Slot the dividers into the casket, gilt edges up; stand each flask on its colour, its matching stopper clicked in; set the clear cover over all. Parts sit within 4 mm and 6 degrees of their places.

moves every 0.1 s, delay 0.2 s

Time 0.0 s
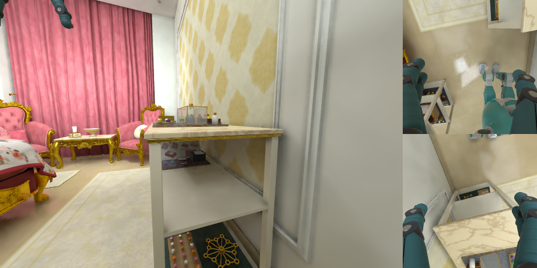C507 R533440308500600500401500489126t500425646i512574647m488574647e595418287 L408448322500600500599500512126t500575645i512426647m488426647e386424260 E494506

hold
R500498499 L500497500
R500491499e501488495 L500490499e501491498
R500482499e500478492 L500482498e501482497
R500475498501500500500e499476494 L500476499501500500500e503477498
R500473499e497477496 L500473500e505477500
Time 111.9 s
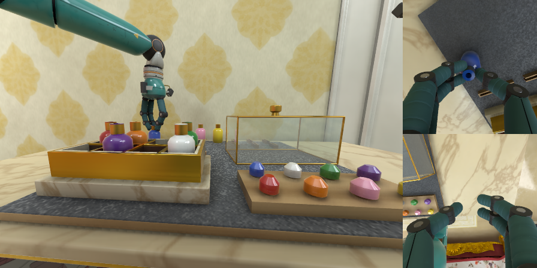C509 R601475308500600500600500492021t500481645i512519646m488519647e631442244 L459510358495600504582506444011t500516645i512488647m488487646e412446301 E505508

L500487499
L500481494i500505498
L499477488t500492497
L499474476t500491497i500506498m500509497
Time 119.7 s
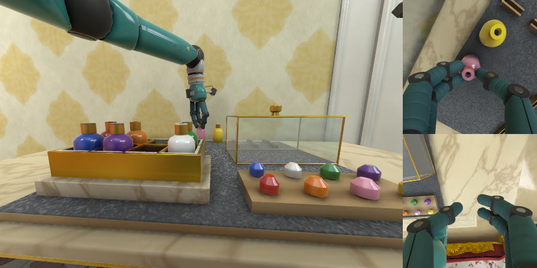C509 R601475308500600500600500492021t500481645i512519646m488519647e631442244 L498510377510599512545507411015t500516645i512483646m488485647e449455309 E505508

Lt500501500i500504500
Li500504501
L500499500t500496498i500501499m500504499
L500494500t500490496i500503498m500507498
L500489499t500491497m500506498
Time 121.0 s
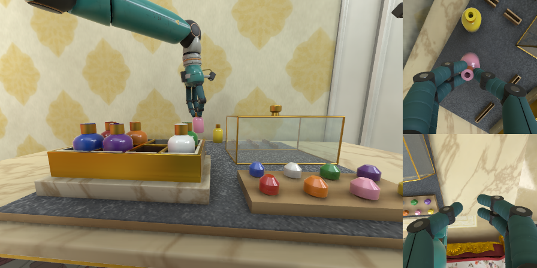C509 R601475308500600500600500492021t500481645i512519646m488519647e631442244 L495498363510599513545507411007t500512645i512488646m488487647e433444306 E505508

L490487452e474484486
L490489452e475485485
L489490452e475488485
L489491451e477490485
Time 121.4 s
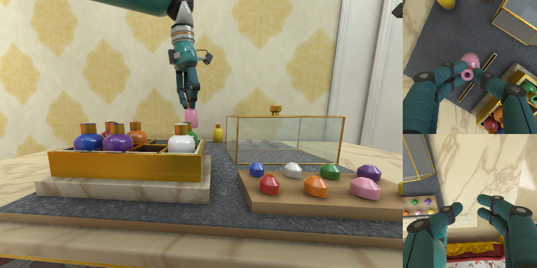C509 R601475308500600500600500492021t500481645i512519646m488519647e631442244 L490492342509599513545508411007t500512645i512488646m488487647e419437300 E505508

L489493451e479491485
L490495451e482492486
L490497451e483492486
L490500453e485494487
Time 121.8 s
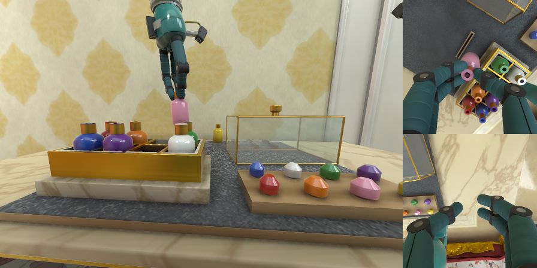C509 R601475308500600500600500492021t500481645i512519646m488519647e631442244 L486488320509599513545508411007t500512645i512488646m488487647e408432293 E505508

L491505459e488497490
L493511467e492499494
L496512480
L498511492
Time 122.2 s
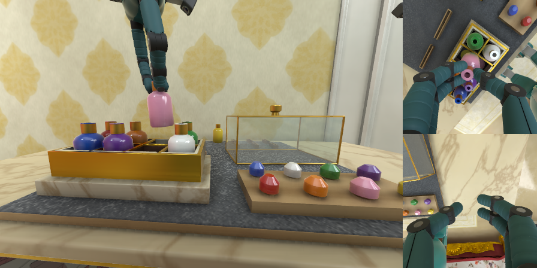C509 R601475308500600500600500492021t500481645i512519646m488519647e631442244 L482488302509599513545508411007t500512645i512488646m488487647e402430288 E505508

L500507498
hold
hold
hold
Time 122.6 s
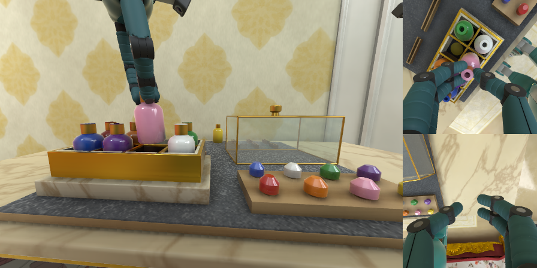C509 R601475308500600500600500492021t500481645i512519646m488519647e631442244 L480493294509599513545507411007t500512645i512488646m488487647e401430287 E505508

L500502500499500504500
L500506500498500507500
L501512500498500505500
L500517500
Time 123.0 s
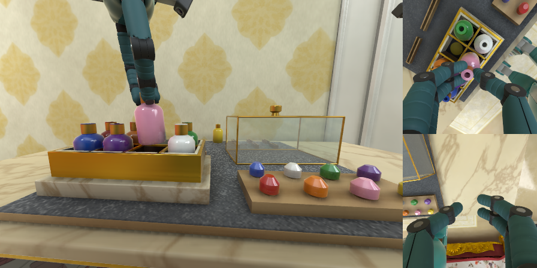C509 R601475308501600500600500492021t500481645i512519646m488519647e631442244 L480493294507599512545507411007t500512645i512488646m488487647e402430288 E505508

L500518500
L500517500
L500513500
L500508500
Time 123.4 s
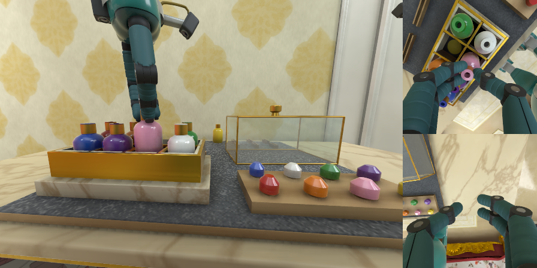C509 R601475308500600500600500492021t500481645i512519646m488519647e631442244 L480499294502599510545508411007t500512645i512488646m488487647e405432291 E505508

L500504500
hold
hold
Lt500495498i500504499m500506498
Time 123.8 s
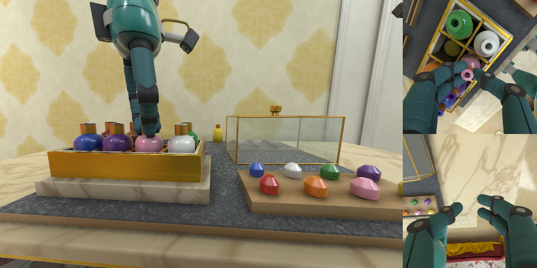C509 R601475308500600500600500492021t500481645i512519646m488519647e631442244 L480504294503599510545508411007t500512645i512488646m488487647e406434293 E505508

Lt500501500i500501500m500501500
Lt500501500i500499500m500498500
Lt500502500i500497500m500497500
L500499500t500503500i500496500m500496500
L500498500t500509500i500491500m500492500e501496498
L500493500t500511500i500488500m500490500
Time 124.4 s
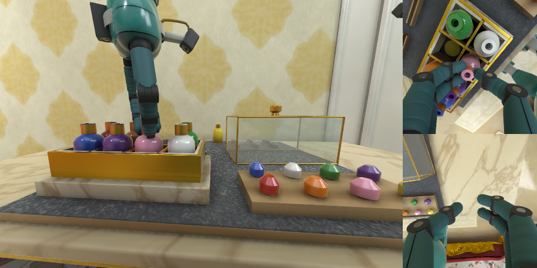C509 R601475308500600500600500492021t500481645i512519646m488519647e631442244 L480504294503599510545508411012t500514645i512486646m488485647e405434293 E505508

L500488499i500491500
L501484501
L502482505500499500500
L506485515501496500500
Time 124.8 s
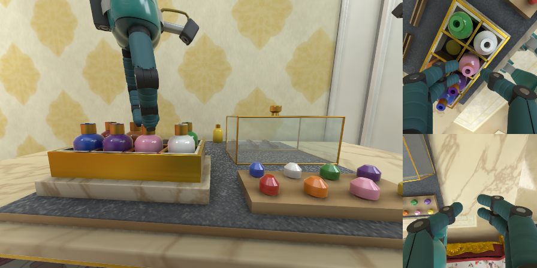C509 R601475308500600500600500492021t500481645i512519646m488519647e631442244 L481500294503599510545508411032t500525645i512475646m488476647e405432292 E505508

L511489526501493499500i500500501
L517494537501490498500e516499508
L520498545501488497500e519500510
L521499547502487497500
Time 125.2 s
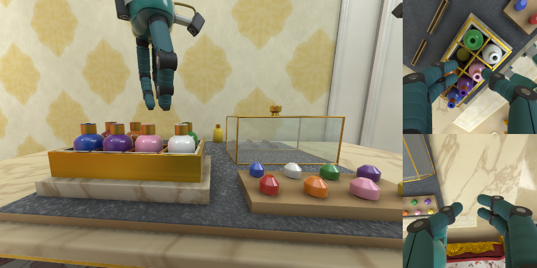C509 R601475308501600500600500492021t500481645i512519646m488519647e631442244 L484494303503599511551508415034t500526645i512474647m488474647e407431292 E505508

L520501548503486498500
L520503548503486498500
L521503548503487497500
L521503548503487497500e530505510
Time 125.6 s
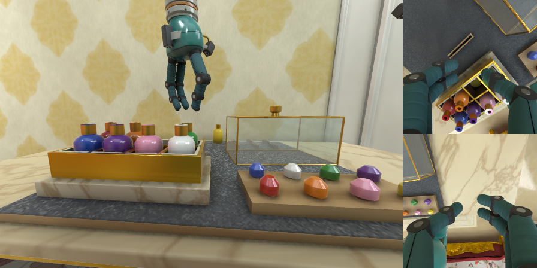C509 R601475308501600500600499492021t500481645i512519646m488519647e631442244 L493494324504599514568508427034t500526645i512475647m488474647e417432297 E505508

L521504548503487498500
L521504547503487498500
L521505547503487498500
L521505548504487498500
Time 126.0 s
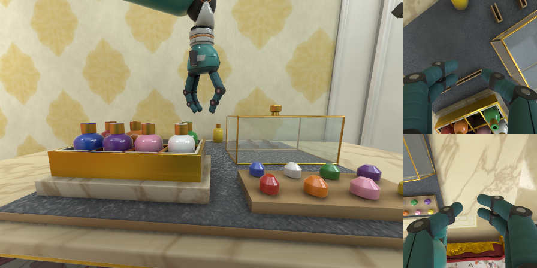C509 R601475308501600500600499492021t500481645i512519646m488519647e631442244 L502496345504598518581508442034t500526645i512475647m488474647e430435302 E505508

L521506547504487498500
L519505543503488498500
L517505537503490499500
L512504526504493499500
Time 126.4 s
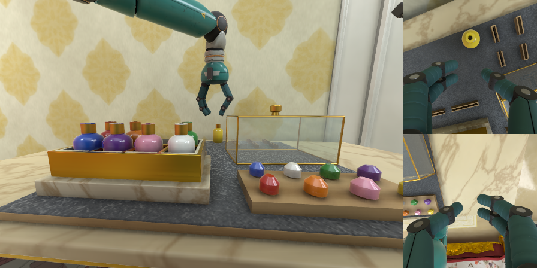C509 R601475308501600500600499492021t500481645i512519646m488519647e631442244 L511498366502597522591507460034t500526645i512475647m488474647e449442306 E505508

L507503515504496499500
L503501507503498499500
hold
hold
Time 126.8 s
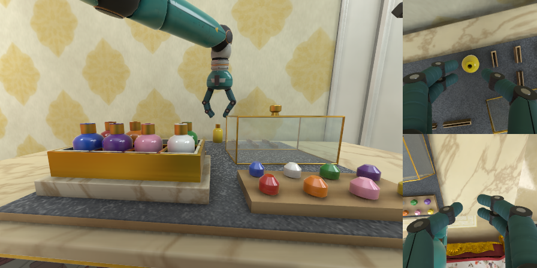C509 R601475308501600500600499492021t500481645i512519646m488519647e631442244 L515499376501596526595507469034t500526645i512475647m488474647e464448305 E505508

L500509501t500498501i500503500m500503500
L500519502499500501500t500496501i500506500m500506500
L500522502498500501500t500495500
L501519500t500494500i500506500m500506500
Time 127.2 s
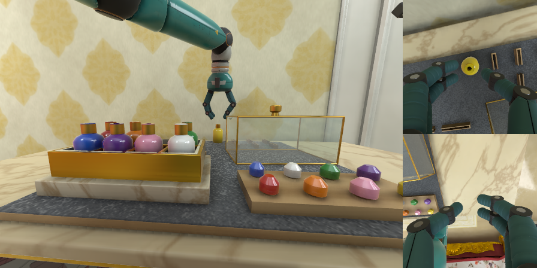C509 R601475308500600500600500492021t500481645i512519646m488519647e631442244 L515502376501596527595507469032t500525646i512476647m488476647e464449305 E505508

L500512500t500494500i500506500m500506500
L500507500t500494500i500506500m500506500
L500503500t500494500i500506500m500506500
Lt500494500i500506500m500506500
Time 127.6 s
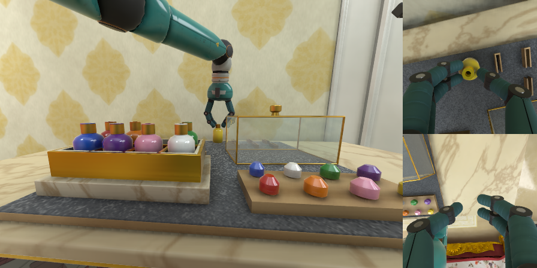C509 R601475308500600500600500492021t500481645i512519646m488519647e631442244 L515509376501597526595508469018t500518646i512483647m488483647e465453306 E505508

Lt500498499i500502499m500502499
Lt500495498i500504498m500505498
Lt500491495i500506496m500508496
Lt500491496i500505498m500507497
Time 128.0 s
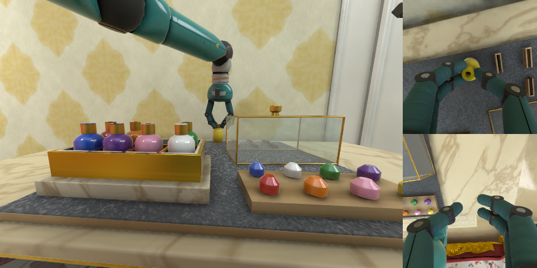C509 R601475308500600500600500492021t500481645i512519646m488519647e631442244 L515509376501597526595508469010t500514646i512488647m488486647e465454306 E505508

Lt500491496i500505498m500508497
L500499500i500505499
L500495500501500499500t500492497
L500489499
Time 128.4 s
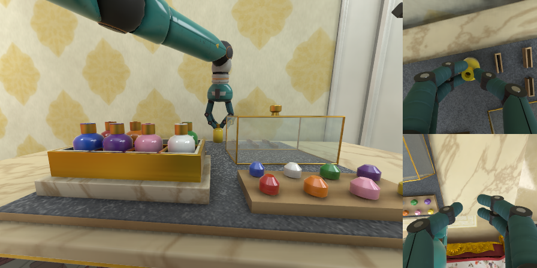C509 R601475308500600500600500492021t500481645i512519646m488519647e631442244 L515509376501597526595508469008t500513645i512489646m488487646e465454306 E505508

L498485497500500500500
L497483492
L491482482t500490496i500505498m500509497
L485482471t500489495i500506497m500510496e460472500
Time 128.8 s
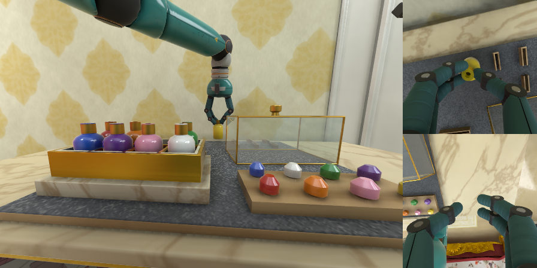C509 R601475308500600500600500492021t500481645i512519646m488519647e631442244 L515505375501597526595507469008t500513645i512489646m488487646e463451306 E505508

L481482463t500488495i500507497m500511496e457471497
L479483458e457474494
L478486456e459478492
L478487455e463480490
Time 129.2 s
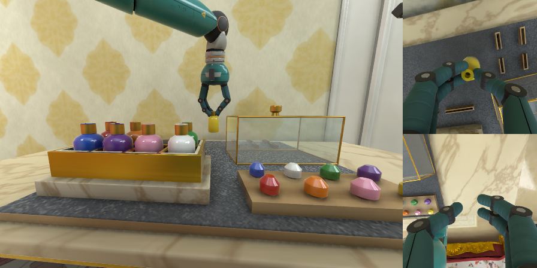C509 R601475308500600500600500492021t500481645i512519646m488519647e631442244 L508497362501596527595507469007t500512645i512490646m488487647e448440305 E505508

L478489455e466482488
L478489455
L478490455
L478491456
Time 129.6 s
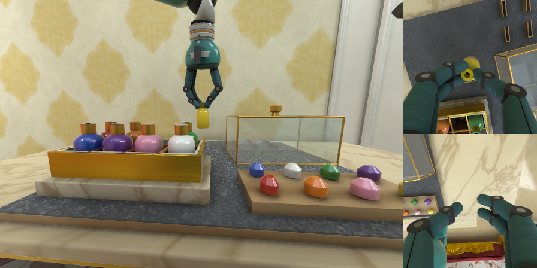C509 R601475308500600500600500492021t500481645i512519646m488519647e631442244 L499492342502596527595507469007t500512645i512490646m488487647e431432300 E505508

L478492455499500501500
L478494455e475490484
L480497457e477491484
L482500462e480499489
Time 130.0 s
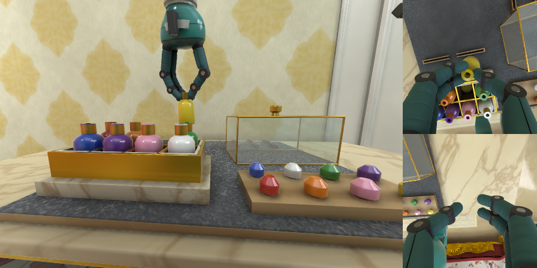C509 R601475308500600500600500492021t500481645i512519646m488519647e631442244 L489488322501596527595507469007t500512645i512490646m488487647e417427294 E505508

L486505471e485508497
L491509482
L496512492
L499511498i500506498m500512495
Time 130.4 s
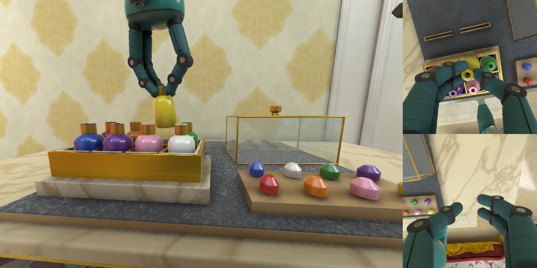C509 R601475308500600500600500492021t500481645i512519646m488519647e631442244 L482489307501596526595507469007t500512645i512490646m488487647e408426289 E505508

L500507500
hold
hold
hold
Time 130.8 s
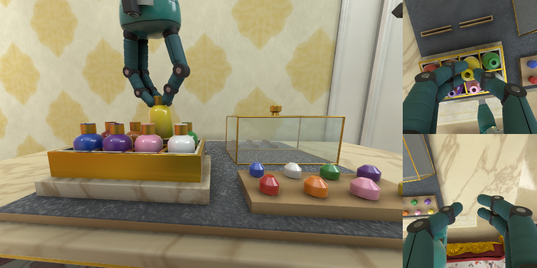C509 R601475308500600500600500492021t500481645i512519646m488519647e631442244 L482493306501597526595507469007t500512645i512490646m488487646e407428290 E505508

L501502501497500502500
L501506502495500504500
L501513502497500503500
L500518501
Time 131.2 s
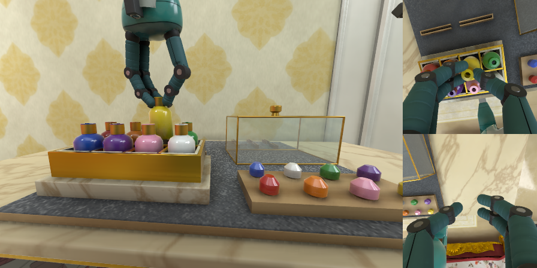C509 R601475308501600500600500492021t500481645i512519646m488519647e631442244 L482494306499597523595508469007t500512645i512490646m488487646e408428291 E505508

L500518500
L500516500
L500513500
L500509500
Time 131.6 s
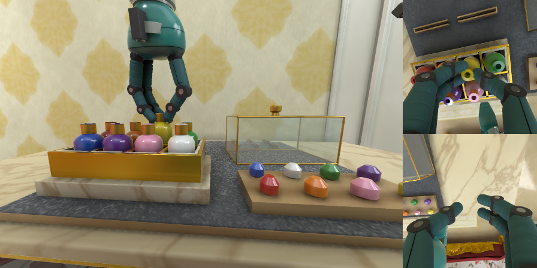C509 R601475308501600500600500492021t500481645i512519646m488519647e631442244 L482501307497598521594510468007t500512645i512490646m488487646e410431293 E505508

hold
hold
hold
R495502498t500491500i500509500m500509499 Lt500494498i500503499m500506498
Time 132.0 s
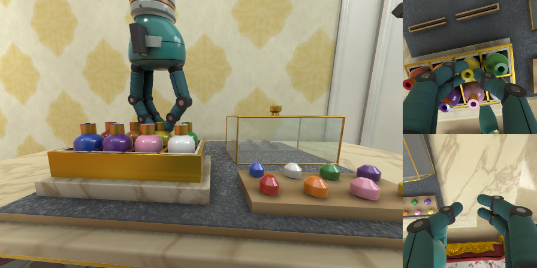C509 R601475308500600500600500492021t500481645i512519646m488519647e631442244 L482504307497598522594510468007t500512645i512490646m488487646e410433295 E505508

R487505496 Lt500499500i500501500m500501500
R477510493500500499500i500507500m500507500 Lt500501500i500498500m500498500
R467514491 Lt500503500i500497500m500497500
R460517489500500499500 L500500500t500504500i500496500m500496500
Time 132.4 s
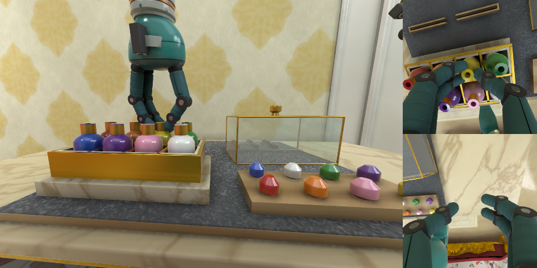C509 R597476307501600501600499491035t500473645i512526647m488526646e631442244 L482504307497598522594510468009t500513645i512489646m488486647e410433295 E505508

R456519488500500498500 L500498500t500505500i500494500m500495500
R454519487 L500494500t500504500i500494500m500497500
R454519487499499499500e489493520 L500489500i500496500e500492495
R455519487499499499500e486492523 L499482500
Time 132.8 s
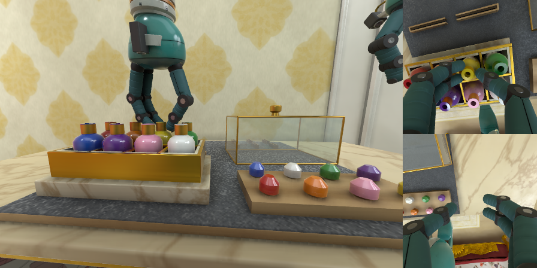C509 R579484302503600501600497492039t500472645i512527647m488527647e629442248 L482503307497598521594510468018t500518645i512484646m488481647e410433295 E505508

R455519487500500499500e483493526 L497477500t500501500
R455519488500500499500 L490477503499499500500
R455518488500500499500 L480478506498498500500
R454519488500500499500 L468479509497496500500
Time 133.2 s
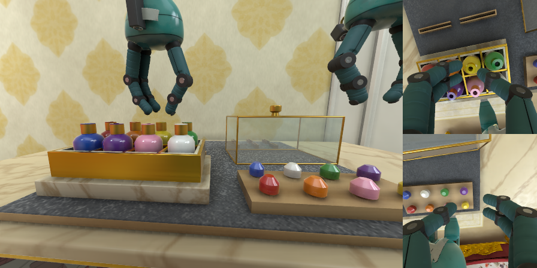C509 R558493296505600500600495492039t500472645i512527647m488527647e623438258 L481495307497598521594509468022t500520645i512481646m488481647e409429292 E505508

R455519488500500499500 L460481511496496500500
R455519488e463494532 L455483513496495499500
R455518489500500499500 L454486513496495499500
R458517490 L453488513496495500500
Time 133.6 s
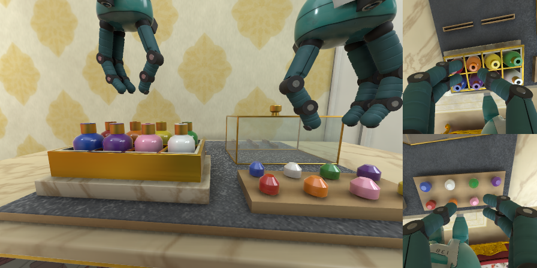C509 R538501290507600499599493493039t500472645i512527647m488527647e610437274 L466486311497599516596507473022t500520645i512481646m488481647e397430285 E505508

R464516491500500500500 L453489513496495500500e477508479
R474511493501500500500 L454489513496495499500e479508479
R484506496 L454490513496495499500e483508482
R493502498 L453491513496495499500
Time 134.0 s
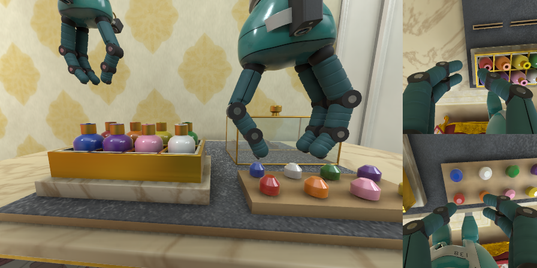C509 R522508286509600499599491493039t500472645i512527647m488527647e591436286 L448482316497599511598505480022t500520645i512481646m488481647e385435275 E505508

L454492513496495499500
R500500500 L458493512496496500500
L463494511497496500500
L474496507498497500500
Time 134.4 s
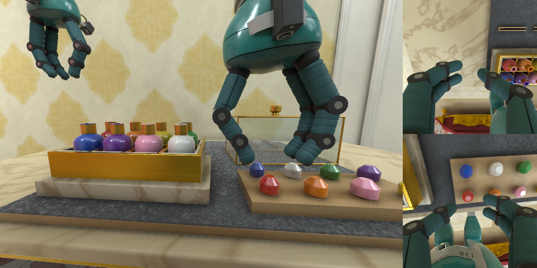C509 R517510284509600500599491493039t500472645i512527647m488527647e586436289 L425477322500600503599501488022t500520645i512481646m488481647e377439267 E505508

L484498504
L493499502500499500500
hold
hold
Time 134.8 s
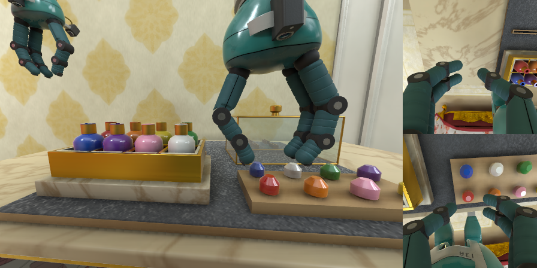C509 R517510284508600500599492493039t500472645i512527647m488527647e586436289 L414475324500600500600500491022t500520645i512481646m488481647e376440265 E505508

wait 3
R501501500
hold
R500500500
hold
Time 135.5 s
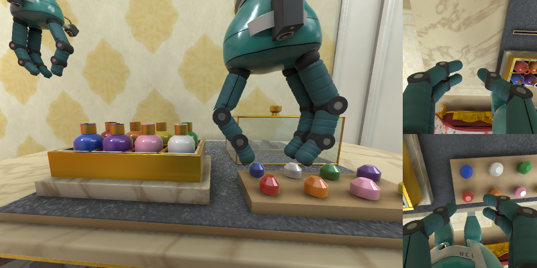C509 R518510284509600500599491493039t500472645i512527647m488527647e587436289 L414475324500600500600500492022t500520645i512481646m488481647e375440265 E505508

hold
R498508501t500504500i500495500m500495500
R497516501499499500500
R498519501i500495500m500495500
R500516501t500504501i500495500m500495500
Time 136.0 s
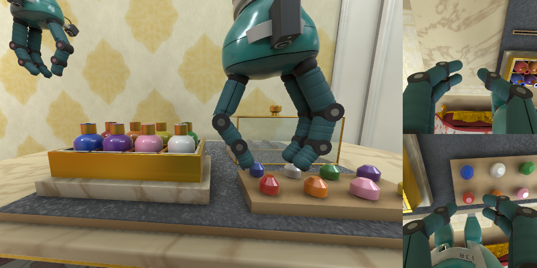C509 R517512285509600500599491493035t500473645i512525647m488525647e586437289 L414475324500600500600500492022t500520645i512481646m488481647e375440265 E505508

R501510500t500504501i500495500m500495500
R500505499t500504500i500495500m500495500
Rt500506500i500495500m500495500
R500501500t500506500i500495500m500495500
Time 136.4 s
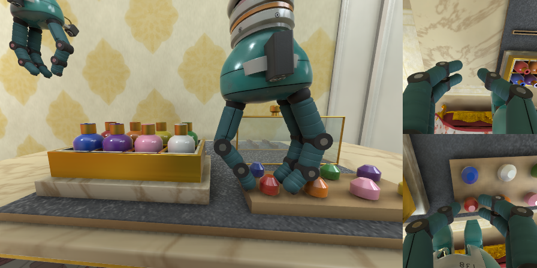C509 R517518285509600499599491494024t500478646i512520647m488519647e585441291 L414475324500600500600500492022t500520645i512481646m488481647e375440265 E505508

Rt500505500i500495500m500495500
Rt500501500i500499500m500495500
Rt500501500i500499500m500499500
R500499500t500514494i500489496m500491496
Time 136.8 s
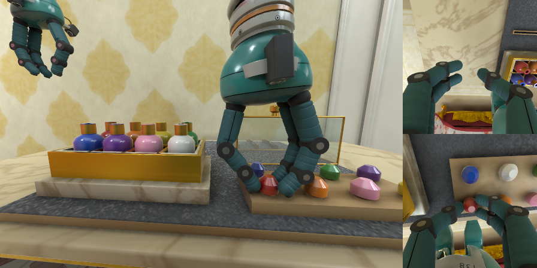C509 R517518285509600499599491494015t500483646i512516647m488515647e585441291 L414475324500600500600500492022t500520645i512481646m488481647e376440265 E505508

R500495500t500526487i500480491m500482491
R499488500t500534480i500473487m500475487e499490496
R496476501t500532481i500474487
R492466504i500473487
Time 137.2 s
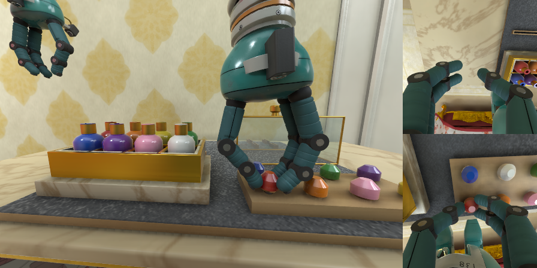C509 R517517285509600499599491494011t500486645i512515646m488513646e585441291 L414475324500600500600500492022t500520645i512481646m488481647e375440265 E505508

R483462508
R473462511500500499500
R464467514
R458473517e459486502
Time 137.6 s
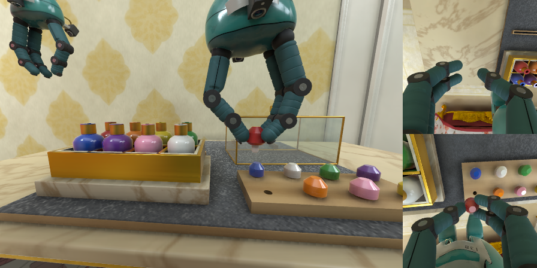C509 R511502287508600499599492494010t500486645i512515646m488513646e583434289 L414475324500600500600500492022t500520645i512481646m488481647e375440265 E505508

R455480519
R453485519
R451489519
R450492519
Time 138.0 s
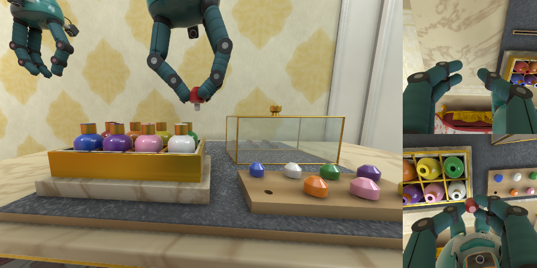C509 R493491294510600498599490494010t500486645i512515646m488513646e565429290 L414475324500600500600500492022t500520645i512481646m488481647e376440265 E505508

R450495520
R451497520
R455500518
R460502516
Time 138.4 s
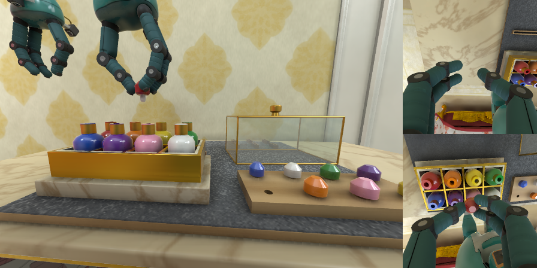C509 R471488302510600498599490494010t500486645i512515646m488513646e542431290 L414475324500600500600500492022t500520645i512481646m488481647e376440265 E505508

R471503512501500501500
R483503508
R493502504
hold
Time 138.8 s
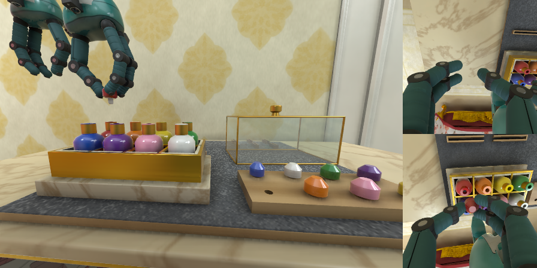C509 R456489308510600498599490494010t500486645i512515646m488513646e522437285 L414475324500600500600500492022t500520645i512481646m488481647e376440265 E505508

hold
hold
R500511502501500501500
R501522502502500502500
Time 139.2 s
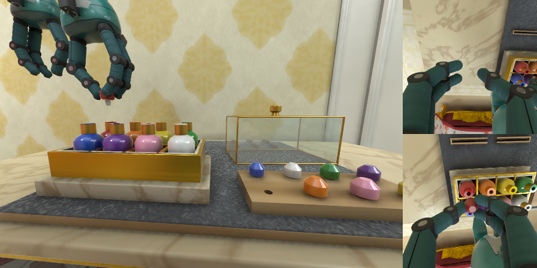C509 R454489309509600499599491494010t500486645i512515646m488513646e520438284 L414475324500600500600500492022t500520645i512481646m488481647e376440265 E505508

R502520500
R501511498
R500506498
R500504500
